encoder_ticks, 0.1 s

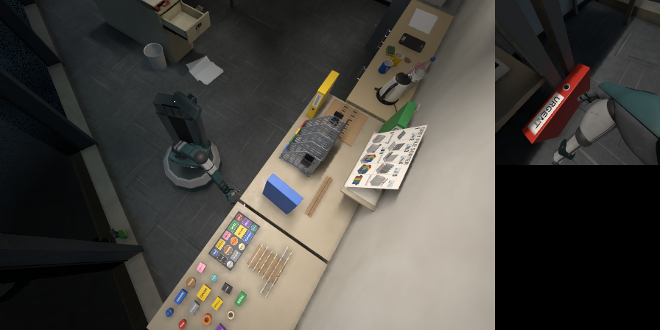R joints -64 49 112 -12 90, 279 529 302, -36 65 -68, 86 -7 -51, 96, tips 15 -12 123, 21 105 124, 4 106 125. Torso joints 135. Base. Camera 732 667 2286, -36 -5 -93, -22 98 3
1319,2601,3317,1911,3076,96,15,-12,123,21,105,124,4,106,125,135,0,0,2048

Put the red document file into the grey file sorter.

1308,2607,3308,1910,3004,96,15,-9,123,21,103,125,4,106,126,134,0,0,2048
